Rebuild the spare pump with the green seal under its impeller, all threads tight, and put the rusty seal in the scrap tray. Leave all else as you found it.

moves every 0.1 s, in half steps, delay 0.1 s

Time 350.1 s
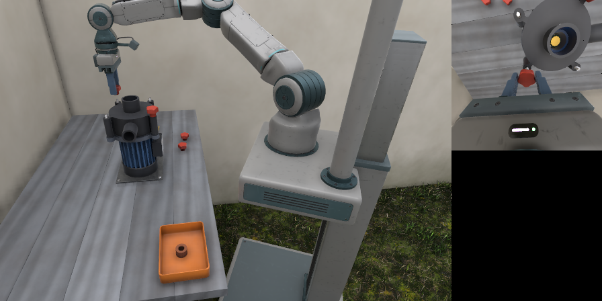C531 R407589492500600500510500401036e493524506

hold
R500508498
R498516498
R498522498
R498522498
R500522500
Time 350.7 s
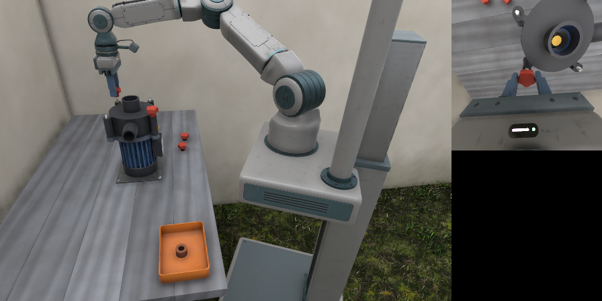C531 R407593492501600500510500400036e493525507

R500520500
hold
hold
hold
R498504500
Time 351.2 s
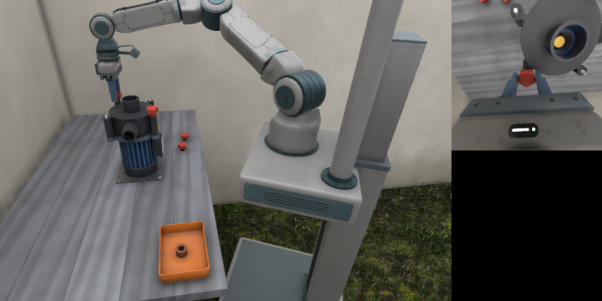C531 R407596492501600500510500400036e493526507

R498506500
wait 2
R498506500500546500500
R498506500500594500500e502486489
R498506498500622500500
R498506498500624500500
R498506498500624500500
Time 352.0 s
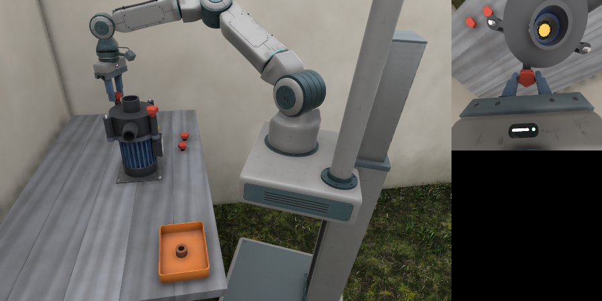C531 R407596492501600500450500413036e492522504

R498508498500622500500
R498508498500622500500e497480478
R497508497500624500500e497482478
R497508497500624500500
R497508497500624500500
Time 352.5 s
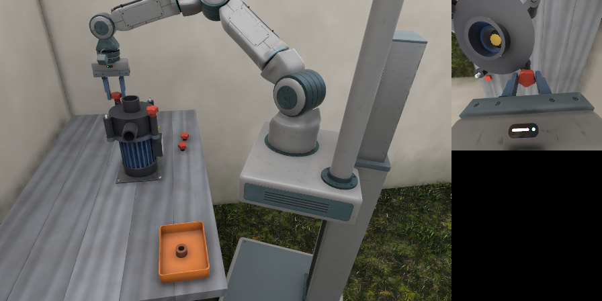C531 R407596492500600500400500501036e492516498

R497508497500624500500
R497508497500624500500
R495508497500624500500e494488473
R495508497500624500500
R495508497498622500500
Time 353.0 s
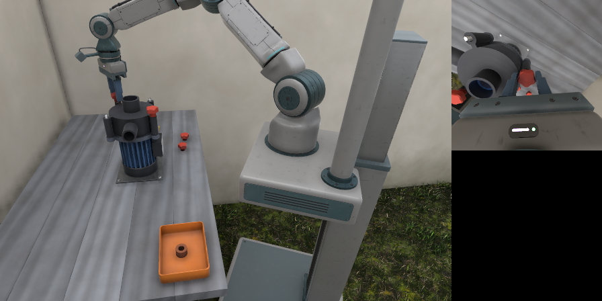C531 R407596492500600500452500588036e491512490

R496508499498622500500
R496508499500624500500
R496508499500624500500
R496508499498624500500
R496508499498624500500e490494476
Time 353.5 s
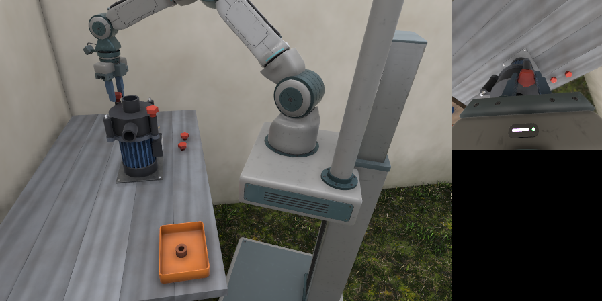C531 R407595492500600501552500585036e490508481

R496508499500624500500e490496476
R496508501500624500500
R498508500500624500500
R498510500500624500500
R498510500500624500500
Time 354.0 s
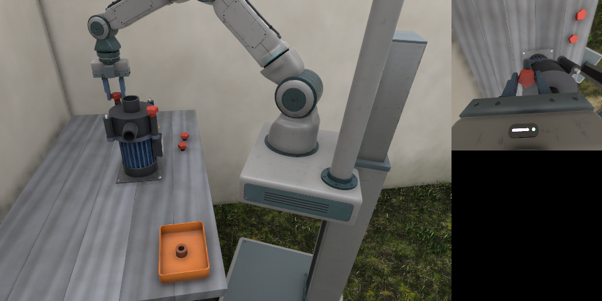C531 R407595491500600501600500496036e488506474

R498510500500624500500
R500510500500624500500
R500510500500624500500e490500476
R502510500500624500500
R502510500500616500500
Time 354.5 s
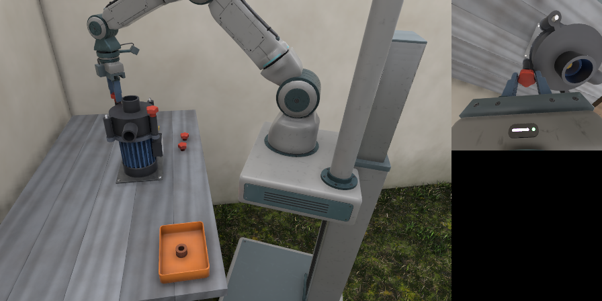C531 R407595491500600500545500411036e485506467

R502510500500576500500
R502510500500532500500
hold
hold
R500500500
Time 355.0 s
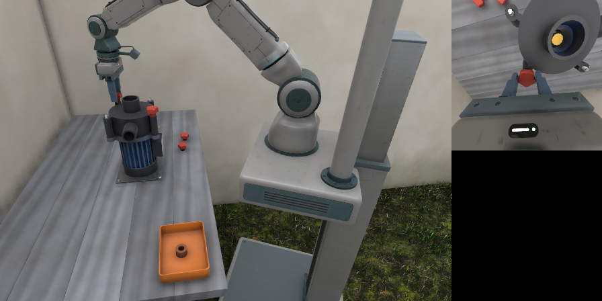C531 R407595492500600500502500400036e484506464

hold
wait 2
R500500500500500500511
hold
R500500500500496500500
R500504500500462500500
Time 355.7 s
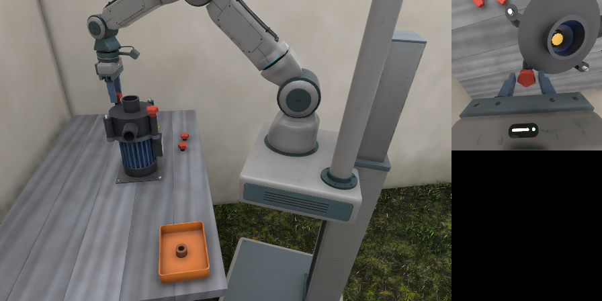C531 R407595492500600500502500400047e484506464

R502506500500414500500
R502506502500382500500
R502502502500374500500
R500500500500374500500
R500498498500374500500
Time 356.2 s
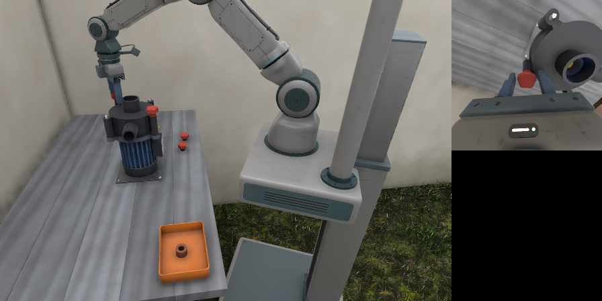C531 R407597492500600501575500433047e486506470

R498498500498372500500e511504539
R500498500498372500500
R500500502500374500500
R500500498500374500500
R500500498500372500500
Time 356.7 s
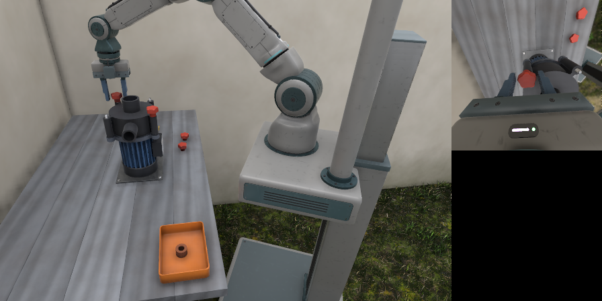C531 R407596492500600500593500536047e488507478

R498498500500372500500e508512537
R500498500500374500500
R500498500500374500500
R500500500500374500500
R500500500498372500500
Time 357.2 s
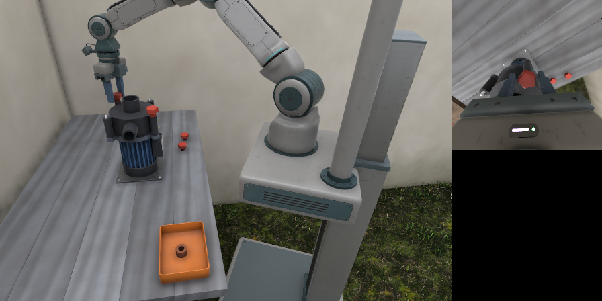C531 R407596491500600500509500600047e490510487

R500498500498372500500
R500500500500374500500e506518536
R500500500500374502500
R500500500500374502500
R500498502500374500500
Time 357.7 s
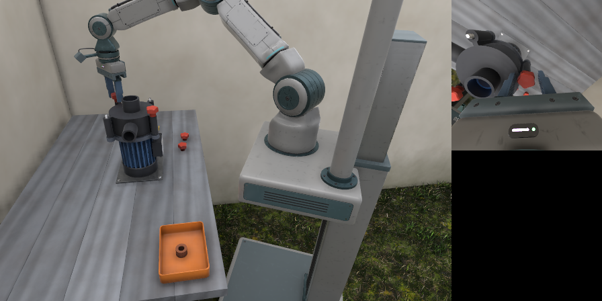C531 R407596492500600500415500553047e492514495

R500498500500374500500
R500500500500372500500e503528532
R500500500500372502500
R500498500500374502500
R500498500500374500500
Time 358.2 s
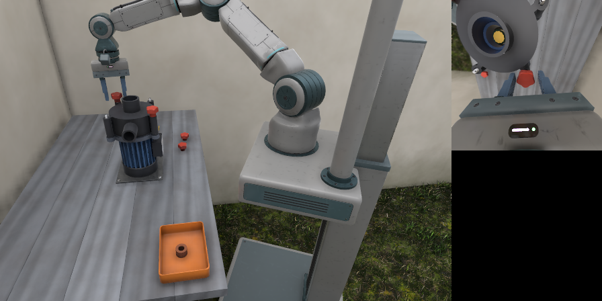C531 R407596492500600500414500448047e493520502

R500498500500372500500
R498500502500376500500e502530526
R500500500500412502500
R500500500500460500479
hold
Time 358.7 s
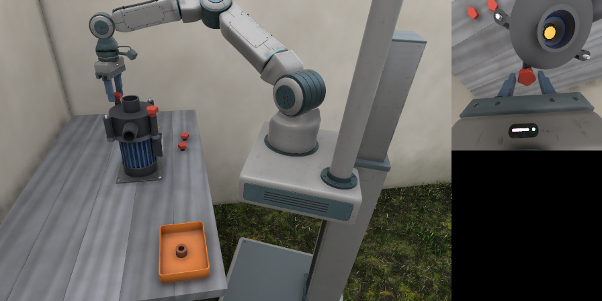C531 R407596492500600500491500400047e493525507

hold
hold
R500500498500504500500
R500500498500538500500
R500500498500584500500
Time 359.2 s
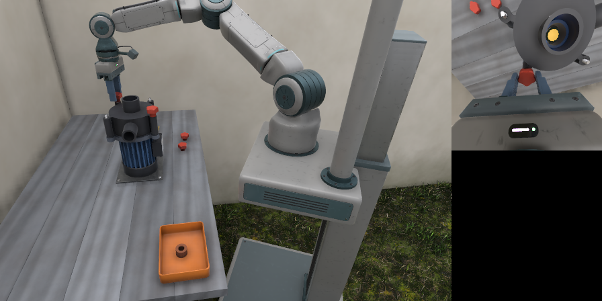C531 R407595492500600500483500401036e493524506

R500500498500614500500
R500500498500622500500e499478480
R500500498500622500500
R499502496500622500500
R499502496500624500500
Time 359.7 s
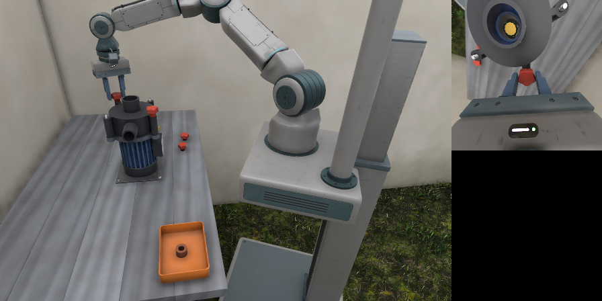C531 R407595492500600500407500463036e493518500

R499502496498624500500
R497502497498622500500
R497502495498622500500e494484475
R497502495500624500500
R495502495498624500500
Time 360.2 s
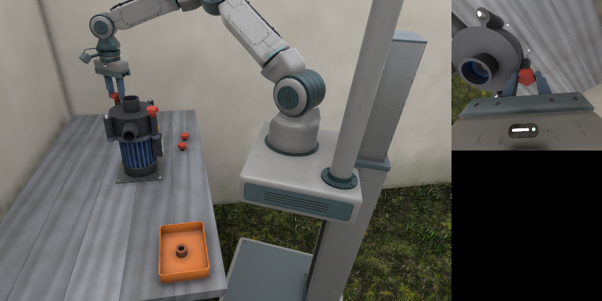C531 R408595492500600500423500564036e492513493

R495502495498622500500
R495502497500622500500
R493502497498622500500e492490473
R493502497498624500500
R493504497498624500500
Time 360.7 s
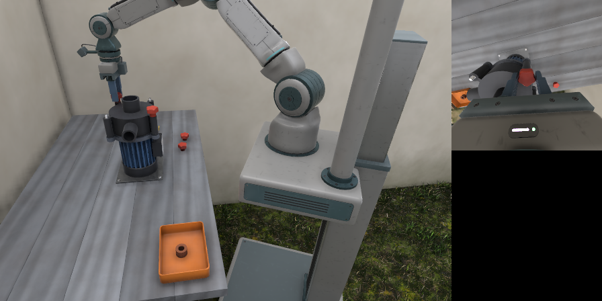C531 R408595492500600500519500598036e490509485

R494504499498624500500
R494504499500622500500
R494504501500622500500e492494475
R496504501500624500500
R497504503500624500500
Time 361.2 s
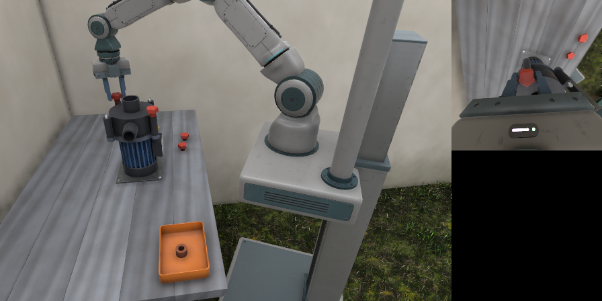C531 R407595491500600500595500531036e488506478

R497504503500624500500
R498504502500624500500
R499504504500624500500
R501504504502622500500e492502475
R501504504502622498500
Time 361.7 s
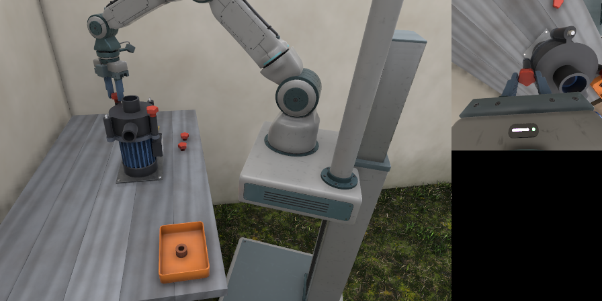C531 R407595491500600500573500431036e486506470

R503504503500624498500
R502504502502624498500
R504506501502620498500
R504504499500584498500
R504504499500538498500
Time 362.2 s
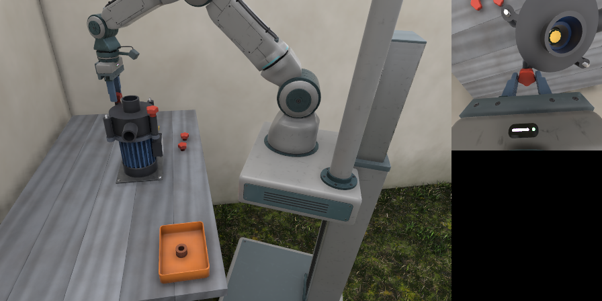C531 R407595492500600500483500401036e484506463

R504504499500508498500
hold
hold
R500500500500500500500
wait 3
R500500500500500500511
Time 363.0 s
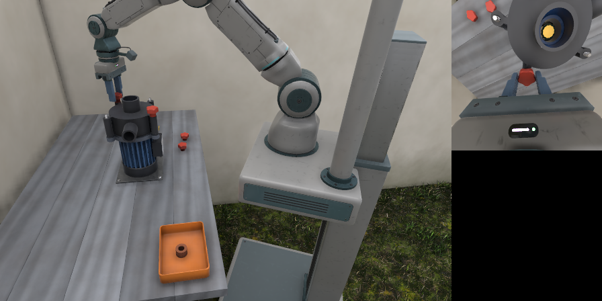C531 R407595492500600500479500402036e484506463

hold
hold
hold
R502500500500488500500
R504502499500446498500
R504504499500404498500
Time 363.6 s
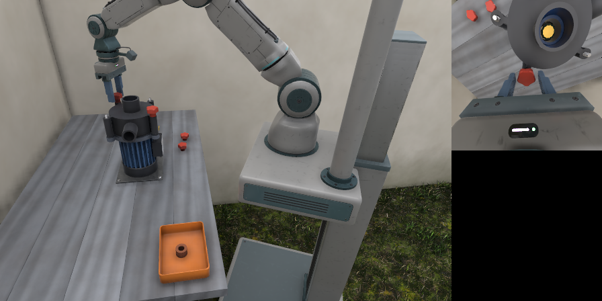C531 R407595491500600500485500401047e484506463

R502504500500382500500
R500502500500378500500
R500498500500378500500
R500498500498378500500
R500500500498378500500e510502537
